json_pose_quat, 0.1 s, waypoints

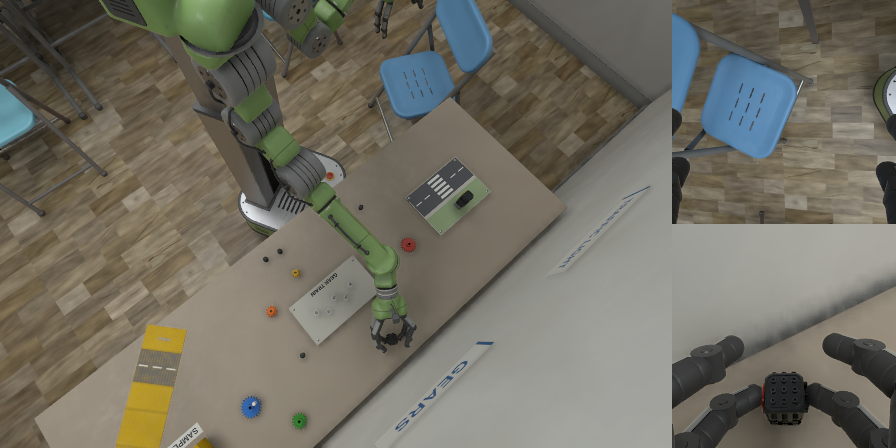R 589 -521 72, 45 -70 -55, -84 -54 -1, 50, tips 18 -33 146, 18 33 146, -18 21 145, -18 -22 145. L 262 426 213, 33 6 -94, -51 -83 -23, 126, tips 18 74 147, 18 -74 147, -18 -74 147, -18 74 147. Base. Camera 412 -575 1163, -9 28 -96, 93 36 2
{"right": {"position": [0.589, -0.521, 0.072], "rotation": [0.224, 0.771, -0.425, 0.417], "gripper": 0.050, "thumb": [0.018, -0.033, 0.146], "index": [0.018, 0.033, 0.146], "middle": [-0.018, 0.021, 0.145], "ring": [-0.018, -0.022, 0.145]}, "left": {"position": [0.262, 0.426, 0.213], "rotation": [0.079, -0.944, 0.285, -0.149], "gripper": 0.126, "thumb": [0.018, 0.074, 0.147], "index": [0.018, -0.074, 0.147], "middle": [-0.018, -0.074, 0.147], "ring": [-0.018, 0.074, 0.147]}, "base": [0.000, 0.000, 0.000]}

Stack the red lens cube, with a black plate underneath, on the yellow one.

{"right": {"position": [0.577, -0.483, 0.078], "rotation": [0.229, 0.772, -0.420, 0.419], "middle": [-0.018, 0.003, 0.139], "ring": [-0.018, -0.003, 0.139]}, "left": {"rotation": [0.078, -0.944, 0.285, -0.150]}}
